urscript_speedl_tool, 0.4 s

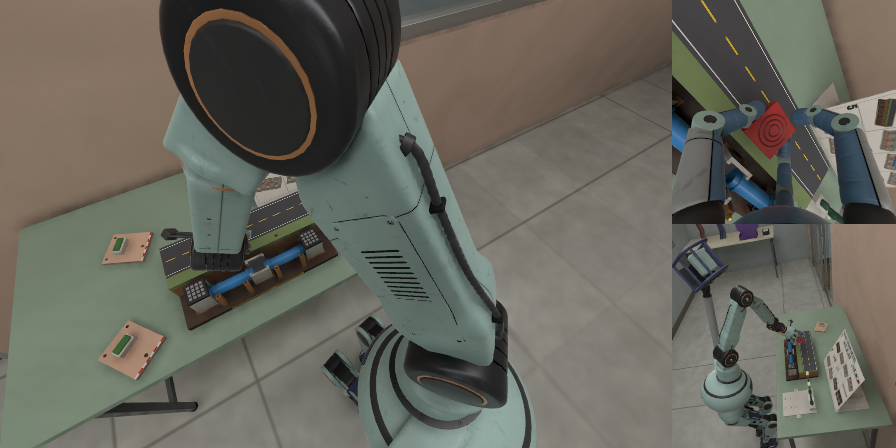R -283 563 349, -38 72 58, 55 -33 77, 42, tips 0 -33 147, 15 9 142, -31 19 146. Base. Camera 704, 0 84 55, 100 0 0

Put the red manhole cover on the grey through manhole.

speedl(in_tool([0.000, 0.000, 0.000, 0.00, 0.00, 0.00]), a=5)
rq_move(207)
set_thumb([0.000, 0.000, 0.000])
set_index([0.000, 0.000, 0.000])
set_middle([0.000, 0.000, 0.000])
set_base([-0.018, -0.076, 0.000])
